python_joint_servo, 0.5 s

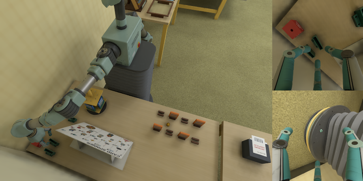R joints -20 36 -56 44 -55 33 36, -78 -313 408, -12 48 -87, 42 82 39, 142, tips 0 -82 147, 71 41 147, -71 41 147. L joints 74 86 -94 58 -104 86 -153, 311 737 853, 0 -1 -100, -14 -99 1, 46, tips 0 31 147, 27 -16 147, -27 -16 147. Torso joints 365. Base. Camera -342 760 1820, 18 -50 -85, -95 -32 -1
right.servo_j([-0.345, 0.628, -0.984, 0.762, -0.961, 0.569, 0.631])
right.gripper.move(0.142)
right.move_thumb(0.000, -0.082, 0.147)
right.move_index(0.071, 0.041, 0.147)
right.move_middle(-0.071, 0.041, 0.147)
left.servo_j([1.290, 1.497, -1.649, 1.004, -1.822, 1.498, -2.671])
left.gripper.move(0.046)
left.move_thumb(0.000, 0.031, 0.147)
left.move_index(0.027, -0.016, 0.147)
left.move_middle(-0.027, -0.016, 0.147)
torso.move(0.365)
base.move(0.000, 0.000, 0.000)

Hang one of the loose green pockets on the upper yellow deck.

right.servo_j([-0.345, 0.626, -0.983, 0.758, -0.961, 0.571, 0.627])
left.servo_j([1.268, 1.440, -1.794, 0.921, -1.645, 1.338, -2.673])
left.move_index(0.027, -0.016, 0.146)
left.move_middle(-0.026, -0.016, 0.147)
